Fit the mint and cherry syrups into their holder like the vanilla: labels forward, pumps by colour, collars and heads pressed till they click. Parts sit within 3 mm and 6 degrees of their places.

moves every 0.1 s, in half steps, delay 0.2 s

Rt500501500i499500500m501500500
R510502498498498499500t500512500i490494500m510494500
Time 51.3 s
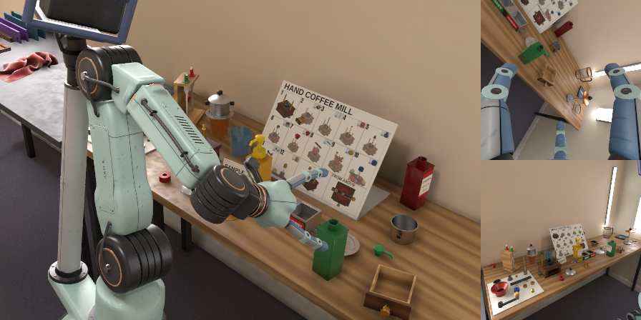C532 R537672477566552554575456451142t500418647i571541647m429541647e441615506

R526502497492498498500
R538504499486496497500t500511499i491495499m509495499
R544504506479494496500t500507499i491495499m509495499
R547504514472492497500t500506500i490495500m510495500
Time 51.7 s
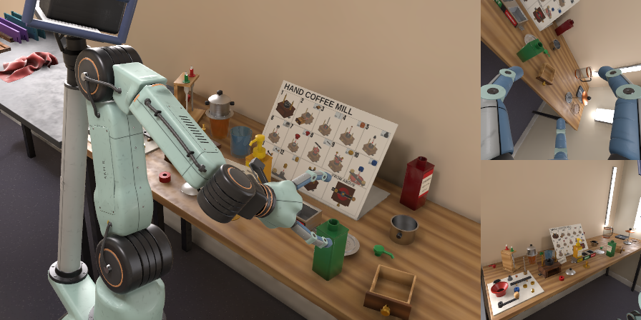C532 R542672476565555553576453455124t500430647i561535647m439535647e442613502

R543506521468492497500t500505500i490494500m510494500
R536506527465492498500t500506500i489494500m511494500
R530504530465492498500t500507500i490494500m510494500
R524504532465490498500t500508500i490494500m510494500
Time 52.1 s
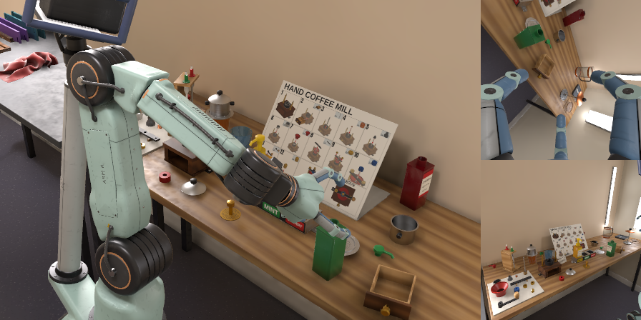C532 R551674480563563545577444470104t500437647i551529647m449529647e440612497

R522506533465488498500t500508500i490494500m510494500
R520506532467488499500t500508500i490494500m510494500
R519506534466486501500t500509500i490494500m510494500
R518506536466484501500t500510500i490494500m510494500
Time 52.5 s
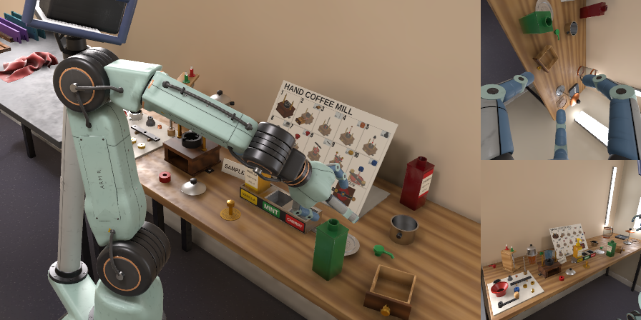C532 R556675486561573532578438492080t500446646i539523647m461523647e436611490

R516508535469484500500t500512500i495497500m505497500
R514510536469482500500t500512500i496497500m504497500
R513512538470478498500t500512500i497498500m503498500
R513514538474476498500t500504499i493496498m507496498
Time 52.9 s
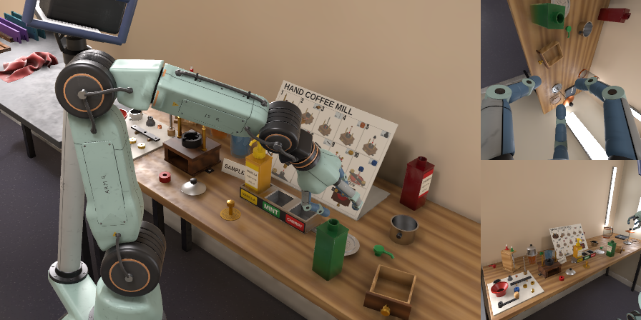C532 R560677495557580518577440520055t500461647i529517647m471517647e439609481

R512514539474474498500t500517494i475486489m525486489
R511516541477474497500t500506499i492496498m508496498
R510518543479472496500t500519493i481489490m519489490
R508520542480470499500t500495503i513508505m487508505
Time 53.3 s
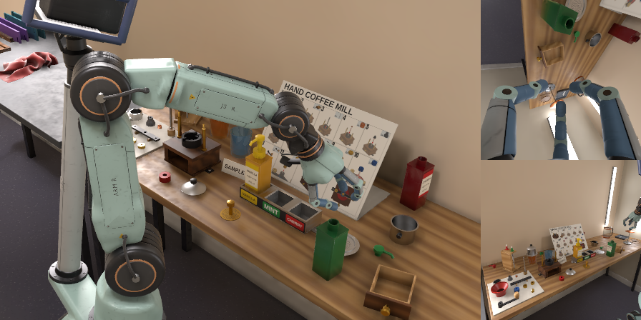C532 R563681504556582513570445545020t500475643i513507641m487507641e445608477

R507522539480470504500
R506524537479472510500i516509507m484509507
R507522535482474513500
R508522533484474519500
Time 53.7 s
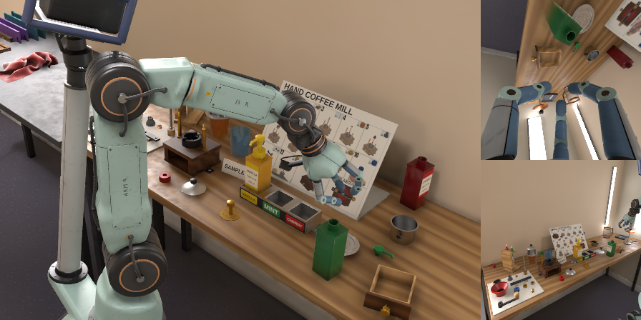C532 R564685512551585512559456568039t500471646i523514646m477514646e453608478

R507524530483476521500
R505526529484476523500
R504528529486478524500
R505530527488478525500
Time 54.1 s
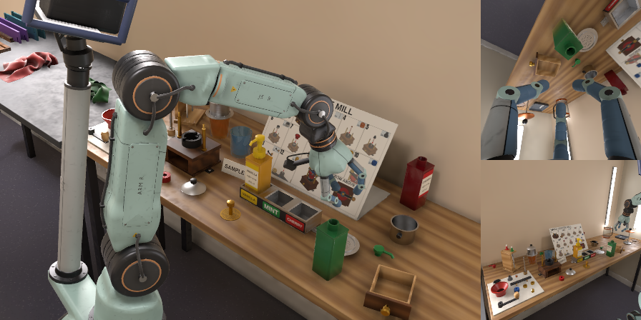C532 R565690518538592508551472581043t500470646i526515647m474515647e462609481

R504532524489478526500
R505536522491478527500
R504538520492480525500
R503542517494482521500
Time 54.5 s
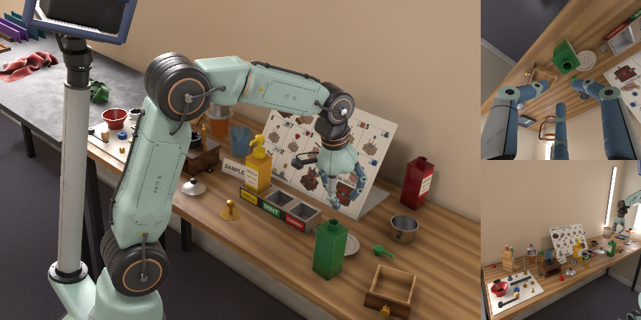C532 R565698524515599504539490592043t500470646i526515647m474515647e479613488

R500542513494484517500
R500538509496486512500
R499534506498490508500
R499522502500494504500
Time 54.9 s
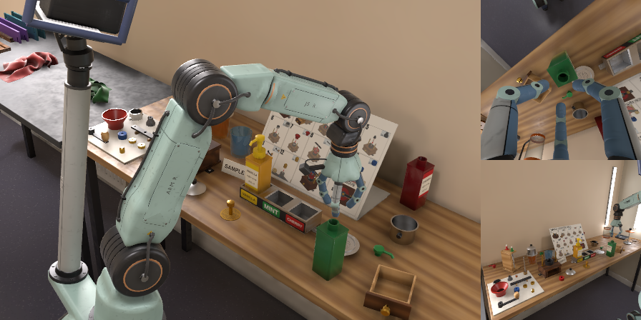C532 R565707528502600500528499596043t500470646i526515647m474515647e489618493

hold
hold
R500502500
R500508500
R499516502
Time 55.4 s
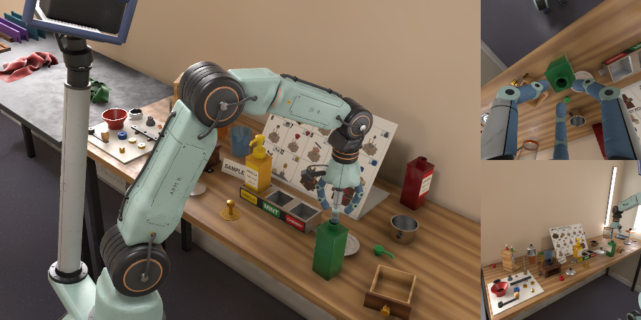C532 R565710528500600500525500597043t500470646i526515647m474515647e491619493

R499524502
R500528500
R500528500
R500526500t500504500i495497500m505497500
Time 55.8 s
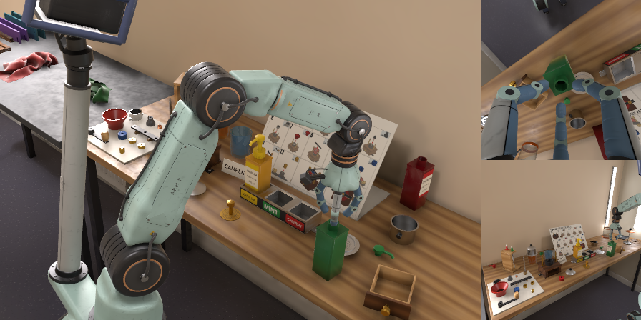C532 R565714528500600500525500597043t500470646i526515647m474515647e492619494

R498520499
R500514500t500504500
R500508500t500504501i495497500m505497500
Rt500504500i495497500m505497500
